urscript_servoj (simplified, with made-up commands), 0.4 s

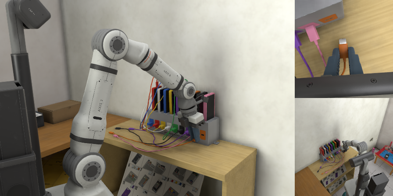R joints -7 12 115 0 37 0, 554 60 55, 26 3 -96, 11 -99 0, 15. Torso joints 316. Camera -184 -921 532, 45 86 -24, 88 -47 -4
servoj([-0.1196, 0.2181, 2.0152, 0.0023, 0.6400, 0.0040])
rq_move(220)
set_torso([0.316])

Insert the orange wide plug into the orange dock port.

servoj([-0.1113, 0.2589, 1.9519, 0.0988, 0.6723, -0.2921])
rq_move(255)
